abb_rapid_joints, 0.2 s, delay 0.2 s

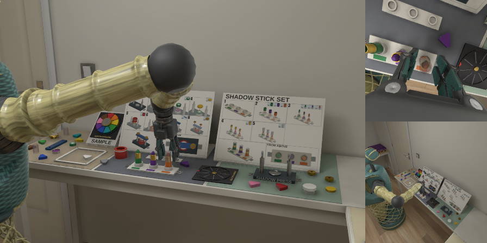R joints 129 57 42 124 -88 -57 33, 647 -268 72, 20 10 -97, 45 -89 0, 46. Torso joints 575. Base. Camera -273 -1293 584, 67 69 -27, 71 -70 -1
MoveAbsJ [129.0,57.0,42.4,124.0,-87.6,-57.0,33.4], vmax, fine, tool0;
g_MoveTo 46.0;
Set_torso [574.9];
Set_base [0.0,0.0,0.0];

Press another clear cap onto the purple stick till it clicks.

MoveAbsJ [131.3,57.1,43.0,124.0,-84.4,-58.8,32.1], vmax, fine, tool0;
Set_base [-0.1,0.0,0.0];
